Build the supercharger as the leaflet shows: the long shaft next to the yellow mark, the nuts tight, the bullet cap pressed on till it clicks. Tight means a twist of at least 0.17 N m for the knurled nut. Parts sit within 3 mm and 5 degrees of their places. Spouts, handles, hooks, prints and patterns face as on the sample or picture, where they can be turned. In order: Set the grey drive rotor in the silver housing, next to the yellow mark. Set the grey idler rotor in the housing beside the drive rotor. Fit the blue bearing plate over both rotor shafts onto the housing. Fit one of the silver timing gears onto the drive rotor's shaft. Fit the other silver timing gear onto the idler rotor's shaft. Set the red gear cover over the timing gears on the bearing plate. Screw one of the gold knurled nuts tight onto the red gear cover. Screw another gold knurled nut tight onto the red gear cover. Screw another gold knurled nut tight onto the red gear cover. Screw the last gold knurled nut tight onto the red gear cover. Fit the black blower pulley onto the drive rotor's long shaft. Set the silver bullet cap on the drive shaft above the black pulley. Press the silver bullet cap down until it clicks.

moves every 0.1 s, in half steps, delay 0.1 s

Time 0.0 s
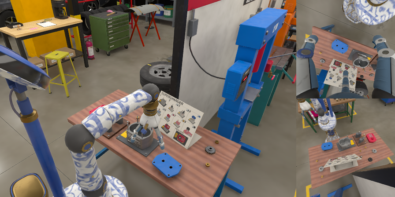C533 R503672435499600500432500573142t500418647i571541647m429541647e444620379

hold
R500494500
R500480500e500482500
R500464500e500464500
R500452500e500454500
R500448500e499456502
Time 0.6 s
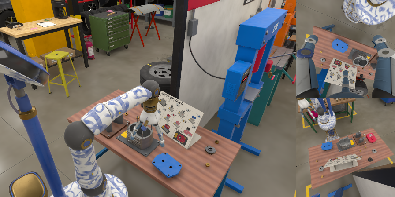C533 R503667435499600500432500573142t500418647i571541647m429541647e444617379

R500454500e499458502
R500458500e500458500
R500466500e501458498
R500482500e501468498
hold
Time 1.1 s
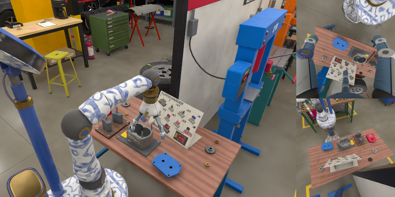C533 R503656435499600500432500573142t500418647i571541647m429541647e444606380

R500500500
hold
hold
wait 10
B504502503
B512505509
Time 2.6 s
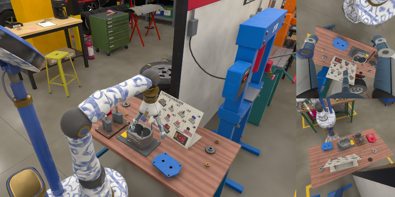C533 R503656435499600500432500573142t500418647i571541647m429541647e444604379

B523509517
B532512523
B538515528
B541517530
B541517530
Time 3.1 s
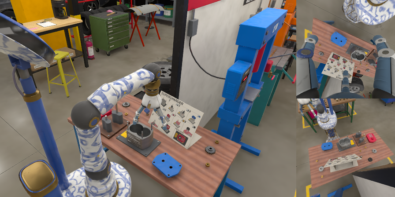C533 R505656451499600500427500569142t500418647i571541647m429541647e450604392

B538515528
B533513525
B525510519
B515506511
hold
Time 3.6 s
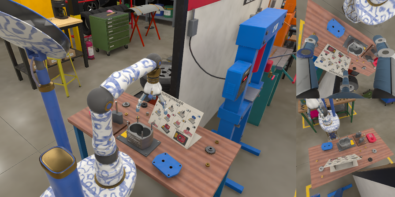C533 R506656477499600500421500562142t500418647i571541647m429541647e457604413

hold
hold
hold
hold
hold
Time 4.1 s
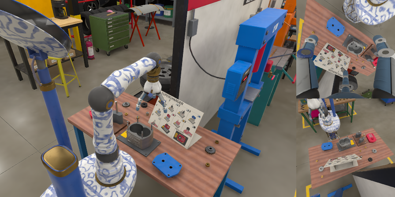C533 R506656478499600500421500561142t500418647i571541647m429541647e458604414

R494502513t500502500i499499500m501499500
R488506532t500507500i494497500m506497500
R479516558t500512500i490494500m510494500
R469528580t500511500i490495500m510495500
R463538591t500509500i491495500m509495500
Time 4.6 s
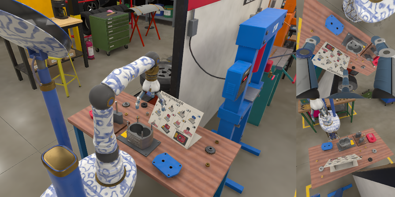C533 R504657485499600500421500561134t500425647i565538647m435538647e458603418

R457544595t500506500i491495500m509495500
R455546594502502501500t500505500i491494500m509494500
R456546592t500505500i491495500m509495500
R452546590t500506500i491495500m509495500
R450546590t500507500i491495500m509495500
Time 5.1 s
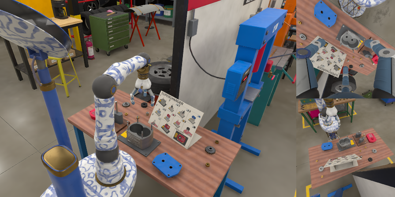C533 R492669509499600499421500562105t500437647i551530647m449530647e457603436

R450548590503500499500t500508500i490494500m510494500
R448548589t500508499i490494497m510494497
R447548588t500508499i490494493m510494493
R446548585t500508500i490494489m510494489
R444550585502502501500t500509499i490494488m510494488e477530573
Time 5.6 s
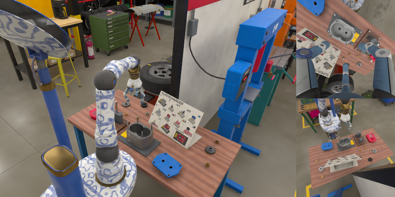C533 R479681531500600499421501562075t500448646i536521644m464521644e454608455

R444550585t500512494i490494492m510494492e475536572
R442550584t500512490i490494496m510495496e476540570
R441550581t500512488i492495499m508495499
R439550580t500511491i495497499m505497499
R437552580t500509496
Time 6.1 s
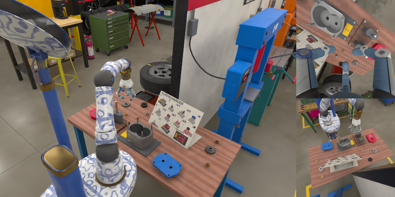C533 R463695553499600498422501563041t500465637i522512633m478513633e448618475

R438552578t500506499
R437552575t500505500
R439552570t500504499
R443548560504502500500
R460536542t500502500
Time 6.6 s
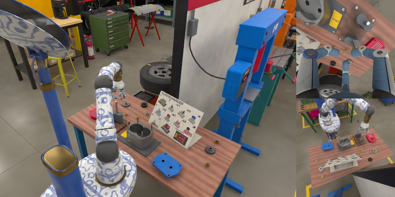C533 R446709572499600498422501563030t500476633i520511632m480511632e443635493

R477524523
R491512511
hold
hold
R501498498
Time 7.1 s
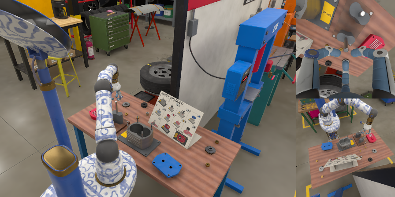C533 R440715578500600500423500563029t500478633i520511632m480511632e441642498

R501500498
R500510500
R499522502
R499532502497500501500
R499536502
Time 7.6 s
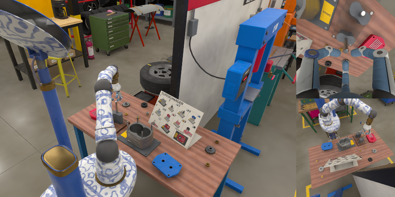C533 R440717578500600500423500563029t500478633i520511632m480511632e440642498

R499536502500500500500
R500534500
R501528498
R502522501
hold
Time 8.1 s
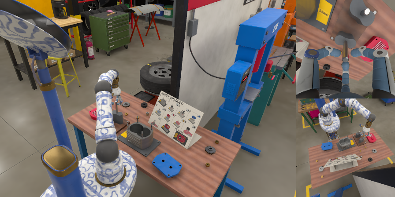C533 R440726579499600499423500563029t500478633i520511632m480511632e440645500

hold
hold
Rt500505500i496498500m504498500
hold
Ri496498500m504498500
Rt500504500i496498500m504498500
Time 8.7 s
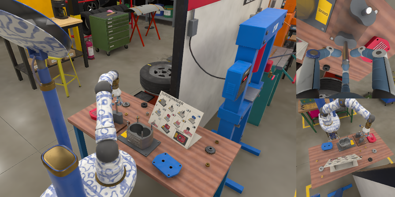C533 R440727579499600499423500563023t500481633i517510632m483510632e440646500

Ri496498500m504498500
Rt500504500i496498500m504498500
Rt500504500i496498500m504497500
Rt500500499i500499500m504497500
Rt500506495i491494493m509495493
Rt500513489i482489484m518490484
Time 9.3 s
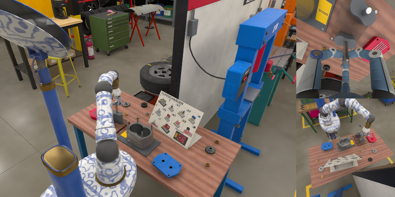C533 R440727579499600499423500563013t500486633i513508633m488507633e440646500

Rt500515489i480489482m519489482
Rt500513492i483491486m516491486
hold
hold
Rm517490485
hold
hold
R499496497
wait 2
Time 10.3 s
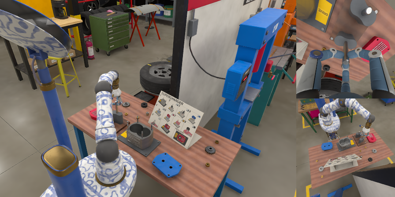C533 R440728579499600499423500563011t500487632i512507632m489507632e440646500

Rt500513491i481489484m518489484
Rt500514489i479488481m520488481
R500492500t500516487i477487478m522487478
R500484500t500517487i477487477m523487477e494498498
R501464498500502500500t500517486m523487476e494492493
R502438496
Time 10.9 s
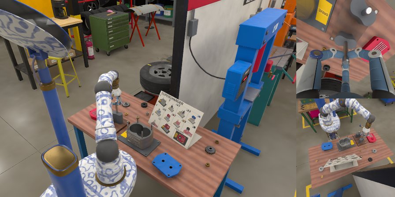C533 R440727579499600499423500564011t500487632i512507632m489507632e440646500

R510410487500504500500
R518386477500506500500
R527384464500506500500
R535392454500506500500
R543406447500506500500
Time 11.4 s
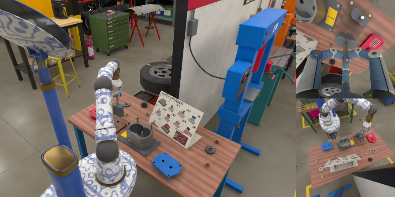C533 R445704574499600500426500567011t500487632i512507632m489507632e442637494

R550414441500506500500
R555422434498506499500
R559430430498506499500
R561440424498506499500
R564450419498506499500e514454437
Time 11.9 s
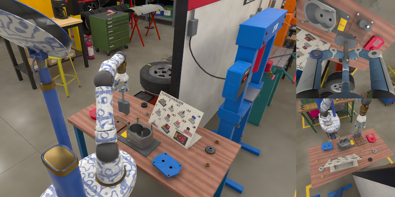C533 R459685558499600500429500571011t500487632i512507632m489507632e447621479

R568466418498506499500
R567484420500506500500
R560508428500506500500
R549528438498506499500
R534548456498506499500
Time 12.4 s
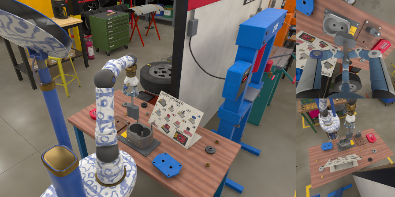C533 R475683538499600500433499575011t500487632i512507632m489507632e452610462

R523558473498506499500
R511548485500506500500
R502528494500506500500
R499508497
hold
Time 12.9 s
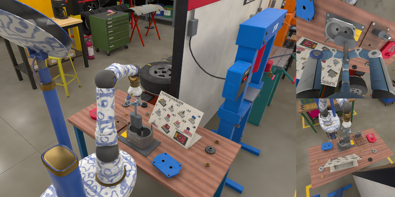C533 R480697533499600499437500578011t500487632i512507632m489507632e453609460

R501490498
hold
R501492498
R500504500
R500518500501498498500
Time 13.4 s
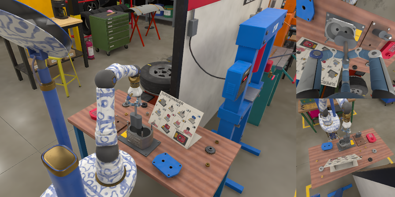C533 R480697533499600499438500578011t500487632i512507632m489507632e453610461

R500536500
R500546500
R501556498e495512526
R499558497
R499556497502498501500
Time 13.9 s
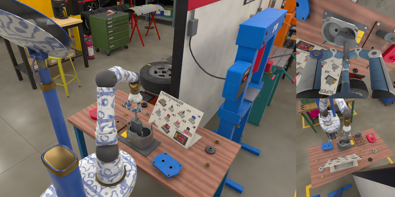C533 R480711534500600499437501578011t500487632i512507632m489507632e453612465

R499550497
R501536498
R500520500
R498510499
R499508497
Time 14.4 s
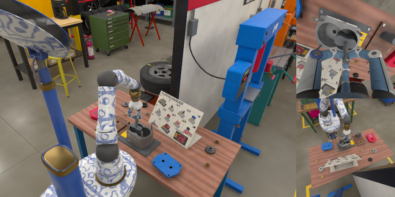C533 R480723534499600500436500577011t500487632i512507632m489507632e453615471

R499506497
R501504498
hold
hold
R500492500
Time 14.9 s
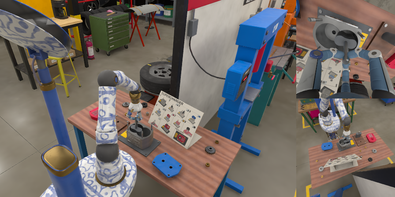C533 R480726534499600500436500577011t500487632i512507632m489507632e453616473

hold
R501498498t500514489i481489483m518489483
Rt500505497i493496495m507496495
R499496497t500499500i500500501m500500501
Rt500498500i501501500m499501500
Rt500498500i502501500m498501500
Rt500498499i502501499
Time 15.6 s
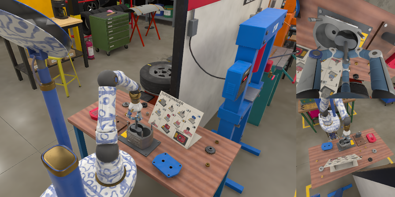C533 R480726533499600500436499577014t500485633i513508633m487508634e453616473

Rt500495500i505503500m496502499
R500500500t500494500m495503499
hold
Rm498501500
hold
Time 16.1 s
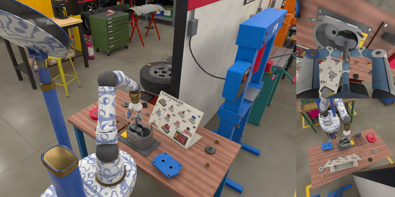C533 R480726533499600500436500577026t500479632i518511633m482511632e453616473

R500490500
R500476500
R500464500
R497460501
R482466507500498500500t500499500i501500499m499501500
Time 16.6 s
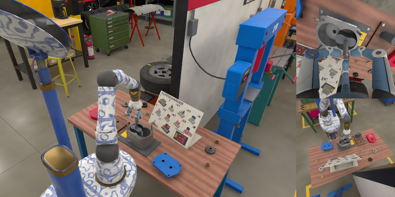C533 R480721534500600500436500577026t500479632i518511633m482510632e453615471

R457480518500496500500
R432494531498496499500i501500500
R413502539498496499500e464514517
R403508543500496500500e460516522
R401514542502496501500e461518525
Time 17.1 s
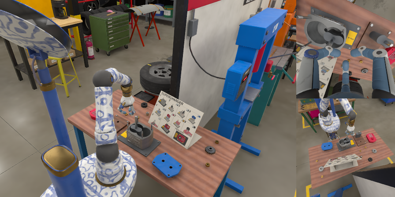C533 R464718540500600499434501575028t500478632i519511633m481511633e448615471

R403518543501496503500e462522527
R403522543501494503500
R404524541500494500500
R406530540500496500500
R412536538502496501500
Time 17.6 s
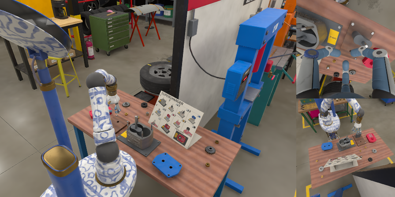C533 R438723551500600499431501572028t500478632i519511633m481511633e438622478

R424544535502496501500
R444542524501494503500
R468534514
R489522506502496501500
hold
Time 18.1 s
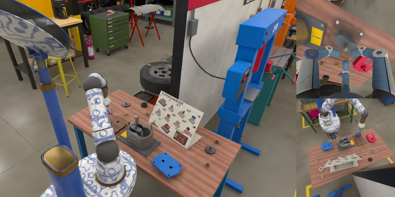C533 R423733557499600499428500570028t500478632i519511633m481511633e430631486

hold
hold
hold
R501512498
R502526496
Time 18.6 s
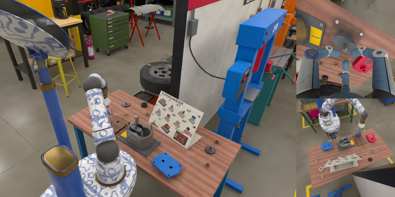C533 R423734557499600500427500569028t500478632i519511633m481511633e430632486

R501534498
R501536498
R501532498
R500526500
R500514500
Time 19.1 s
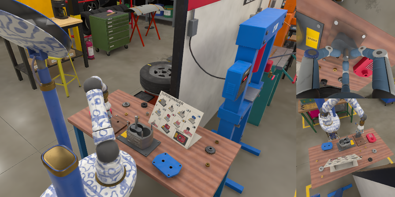C533 R423743557500600500428500569028t500478632i519511633m481511633e430635489

hold
hold
Rt500503500i497499500m502498500
Rt500505500i495498500m504497500
hold
Rt500504500i495497500m504498500
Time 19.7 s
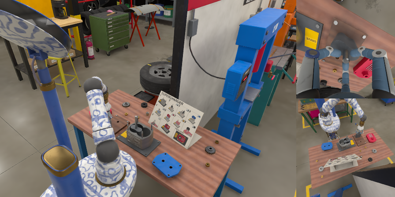C533 R423744557500600500428500569024t500480632i517510633m482510633e429635490

Rt500503500i495497500m504498500
Rt500503500m504498500
Rt500504500i500500499m504498500
Rt500504500m501500500
Rt500502498i494496496m505497497
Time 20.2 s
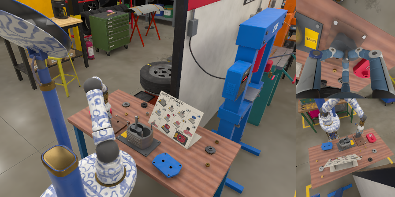C533 R423744557500600500428500569014t500486633i514508633m487508633e429635490

Rt500508493i484490488m514492488
Rt500512490i479488483m519489483
Ri481489485m518490485
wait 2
R500494500e493500497
R500486500
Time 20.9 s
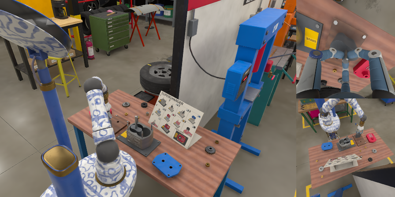C533 R423744557499600500428500569011t500487632i512507632m488506632e429635490

R499470497500504500500t500513490i480489483m519490483
R501450492500512500500t500515488i478488480m521489480
R506430472500522500500t500517486i476487476m523488477
R513412451500530500500t500517485i475486475m524487476
R519412432500534500500
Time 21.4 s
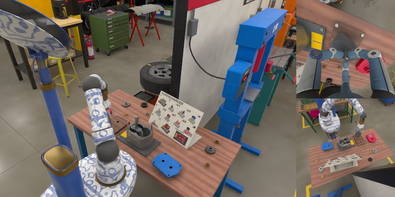C533 R424734553499600499436500577010t500487632i511507633m488506633e429631485

R526420424500534500500
R534428421498534499500
R541430420498536499500
R549434421498536499500
R559438425498534499500
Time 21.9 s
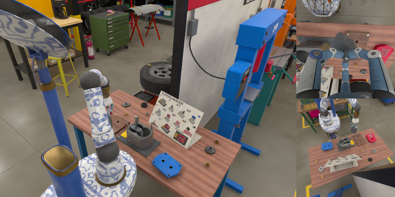C533 R433716534499600500463500593010t500487632i511507633m488506633e435614465

R568440434498534499500
R575444439498534499500
R583448449498534499500
R592452459498534499500
R599460473498536499500
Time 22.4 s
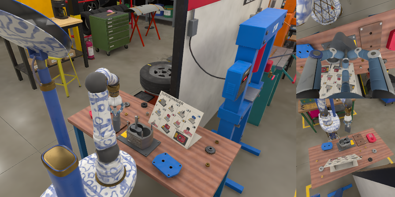C533 R452704518499600500493500600010t500487632i511507633m488506633e447605447

R605468484499536497500
R608480497499534497500
R607490509499534497500e495510541
R602508520499534497500
R592522525501534498500
